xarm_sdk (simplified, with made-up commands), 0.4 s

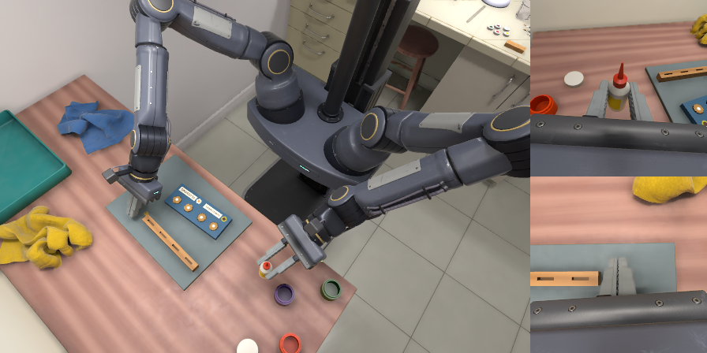R 625 -182 46, 55 3 -84, 6 -100 0, 1. L 517 193 137, 86 -25 -44, -28 -96 0, 26. Base. Camera 681 280 841, -41 -30 -86, -66 75 5
right.set_servo_cartesian([625.3, -182.2, 45.9, 179.9, -33.3, 3.6])
right.set_gripper_position(4)
left.set_servo_cartesian([517.4, 192.7, 137.3, 179.9, -63.7, -16.0])
left.set_gripper_position(198)
base.move(0.0, 0.0, 0.0)

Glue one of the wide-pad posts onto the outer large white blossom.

right.set_servo_cartesian([557.7, -150.8, 69.2, 180.2, -32.9, 6.2])
right.set_gripper_position(38)
left.set_servo_cartesian([517.1, 192.7, 137.5, 179.9, -63.7, -16.0])
left.set_gripper_position(176)
base.move(0.1, 0.0, 0.0)
